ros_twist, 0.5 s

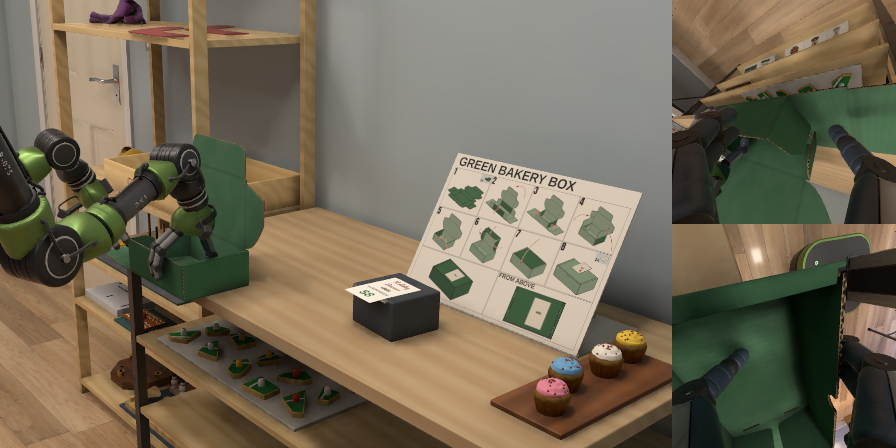R 535 -40 33, -26 11 -96, -96 9 27, 79, tips 0 -48 145, 12 48 147, -12 48 147. L 503 140 64, 30 -52 -80, 54 78 -31, 100, tips 0 59 146, 12 -58 147, -12 -57 147. Base. Camera -259 -1477 614, 62 74 -28, 77 -64 1

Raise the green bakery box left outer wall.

right_twist: {linear: {x: -0.001, y: 0.000, z: 0.000}, angular: {x: 0.00, y: 0.00, z: 0.00}}
right_gripper: {position: 0.105}
right_thumb: {thumb_x: 0.000, thumb_y: 0.000, thumb_z: 0.000}
right_index: {index_x: 0.000, index_y: 0.000, index_z: 0.000}
right_middle: {middle_x: 0.000, middle_y: 0.000, middle_z: 0.000}
left_twist: {linear: {x: -0.041, y: 0.091, z: -0.066}, angular: {x: 0.15, y: -0.76, z: 0.73}}
left_gripper: {position: 0.100}
left_thumb: {thumb_x: 0.000, thumb_y: 0.000, thumb_z: 0.000}
left_index: {index_x: 0.000, index_y: 0.000, index_z: 0.000}
left_middle: {middle_x: 0.000, middle_y: 0.000, middle_z: 0.000}
cmd_vel: {linear: {x: 0.000, y: 0.000}, angular: {z: 0.000}}
